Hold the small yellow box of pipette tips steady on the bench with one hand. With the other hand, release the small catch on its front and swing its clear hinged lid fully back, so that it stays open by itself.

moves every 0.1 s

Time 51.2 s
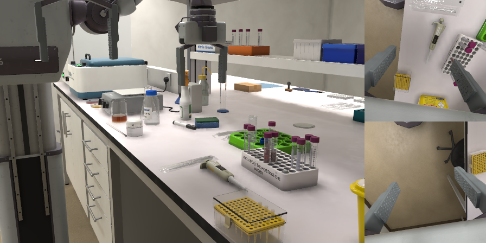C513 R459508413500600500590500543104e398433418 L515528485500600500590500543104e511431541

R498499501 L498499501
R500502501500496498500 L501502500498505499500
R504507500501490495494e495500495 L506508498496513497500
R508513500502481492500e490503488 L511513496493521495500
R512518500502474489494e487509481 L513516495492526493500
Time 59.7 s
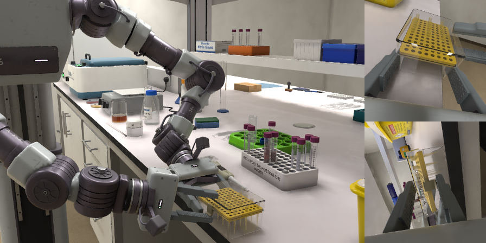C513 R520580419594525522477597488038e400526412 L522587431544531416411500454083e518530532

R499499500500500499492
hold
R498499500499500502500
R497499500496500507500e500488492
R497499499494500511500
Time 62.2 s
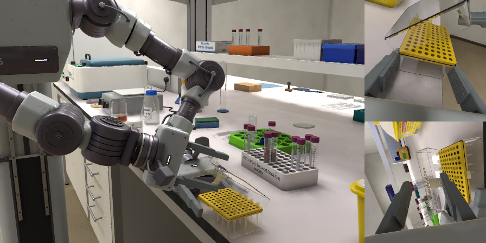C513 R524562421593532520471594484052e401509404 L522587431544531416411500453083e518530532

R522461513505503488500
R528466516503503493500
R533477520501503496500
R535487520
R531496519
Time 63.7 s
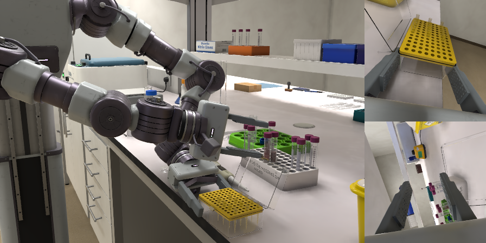C513 R544550432596522516479597489052e416511420 L522587431544531416412499453083e518530532

R461491488e469489460
R450488485e460487455 L498499499
R445487483e457486457 L501499496
R447487484e459486464 L505499490
R456490487 L512499481500501500500
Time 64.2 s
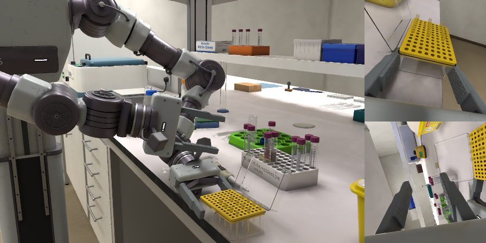C513 R520545425596522516479597489052e397504400 L523587428544531416411500454083e518530531

R467493491 L517499474
R481496495 L515499476
R491498498500500500500 L510499483500501500500
R496498501 L504499492
hold
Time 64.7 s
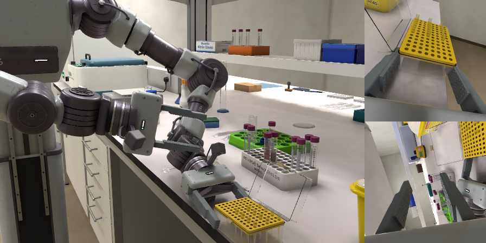C513 R514544423596522516479597489052e389502394 L529587419543531415411500455083e520529526

hold
R498499500
hold
hold
hold
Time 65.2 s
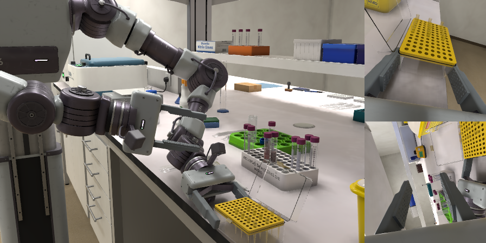C513 R514544423596522516479597489052e389502394 L529587419543531415411500455083e520529526

hold
L497499500
hold
hold
hold
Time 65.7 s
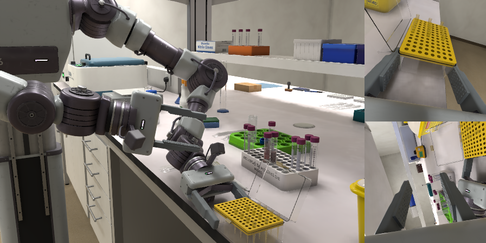C513 R514544423596522516479597489052e389502394 L529587419543531415411500455083e520529526

L499499501500500500510
L499499501500500500507
hold
hold
L498498501
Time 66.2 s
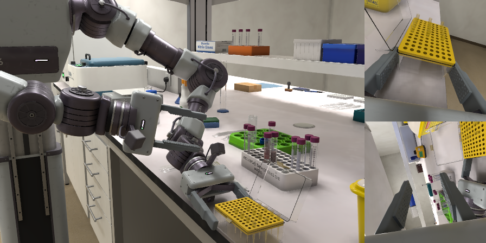C513 R514544423596522516479597489052e389502394 L529587419543531415411500455090e520529526

L495496507
L492494514500500500503
L486491525
L482486533500500499511
L479483539
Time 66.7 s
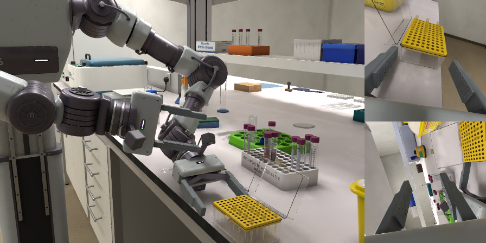C513 R514544423596522516479597489052e389502394 L523583429543531415411500455101e520527532

L479482539500500500507
L483485531
L488489521
L493494510
hold
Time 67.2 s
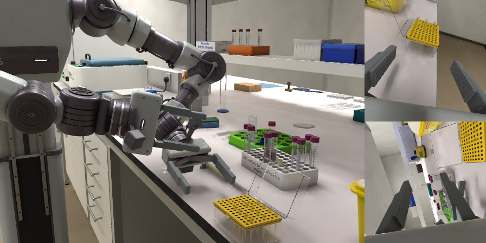C513 R514544423596522516479597489052e389502394 L518578441543532415411500455104e520523540

hold
hold
hold
hold
hold
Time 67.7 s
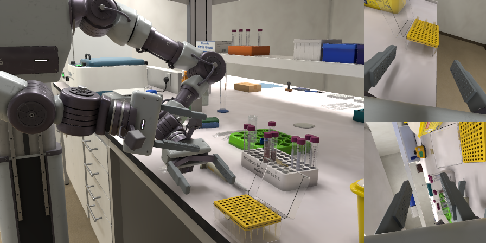C513 R514544423596522516479597489052e389502394 L518578441543531415411500455104e520524540

hold
hold
hold
hold
hold
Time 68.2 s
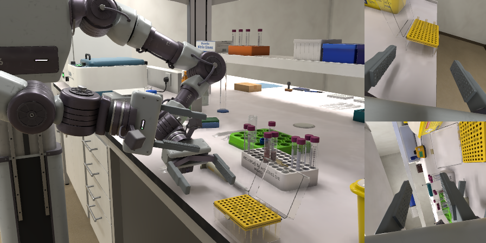C513 R514544423596522516479597489052e389502394 L518578441543531415411500455104e520524540

hold
hold
hold
hold
hold
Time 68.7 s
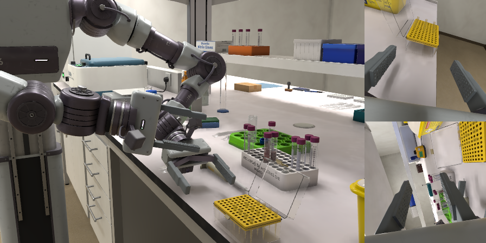C513 R514544423596522516479597489052e389502394 L518578441543531415411500455104e520524540

done
